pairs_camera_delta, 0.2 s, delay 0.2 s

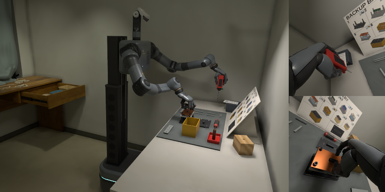R 317 101 1545, 6 97 24, 79 10 -60, 11, tips 18 26 108, 25 63 109, 6 44 74, -13 40 66. L 631 -107 1773, -1 96 29, -98 -6 16, 36, tips 13 -21 123, 26 -72 125, 6 -74 125, -14 -67 121. Base. Camera 613, 3 -96 -28

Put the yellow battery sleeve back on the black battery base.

R: position x=+0 y=-12 z=-4 rotation rx=-0.1 ry=+0.0 rz=+0.1 grip=-2 thumb thumb_x=+0 thumb_y=+3 thumb_z=+1 index index_x=+0 index_y=+2 index_z=+2 middle middle_x=+0 middle_y=+0 middle_z=+1 ring ring_x=+0 ring_y=+0 ring_z=+1 | L: position x=+0 y=-1 z=+0 rotation rx=+0.0 ry=+0.0 rz=-0.1 grip=-15 thumb thumb_x=+6 thumb_y=-32 thumb_z=-10 index index_x=-2 index_y=+20 index_z=-5 middle middle_x=+0 middle_y=+13 middle_z=-4 ring ring_x=+0 ring_y=+0 ring_z=+0 | base forward=+0 left=+0 turn_left=+0.0
